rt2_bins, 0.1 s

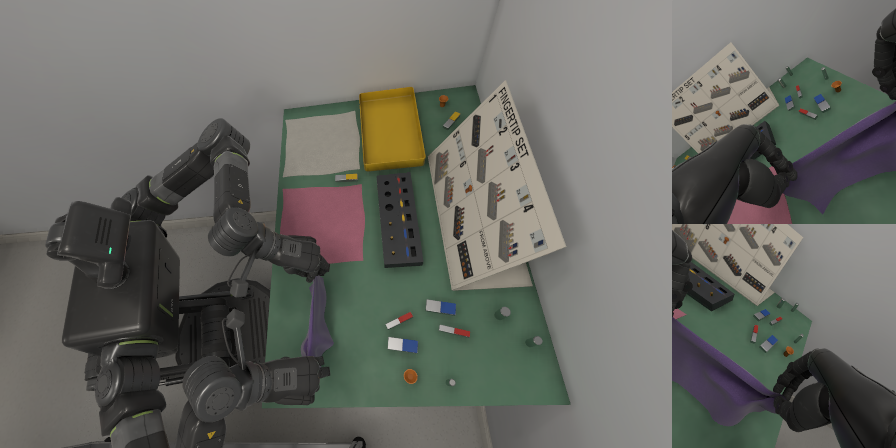R 491 -284 140, 3 7 -100, 99 -15 2, 0, tips 16 42 122, 24 56 124, 6 56 124, -10 42 56, -22 42 51. L 527 -94 141, 0 -7 -100, -97 22 -2, 0, tips 13 -46 120, 22 -42 123, 6 -57 123, -10 -43 56, -22 -42 51. Base. Camera 638 -349 846, -3 46 -89, 97 -20 -14

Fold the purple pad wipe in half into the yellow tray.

0 129 128 133 128 128 128 255 128 128 128 128 128 128 128 128 128 128 128 128 128 128 128 128 128 133 128 128 128 255 128 128 128 128 128 128 128 128 128 128 128 128 128 128 128 128 128 128
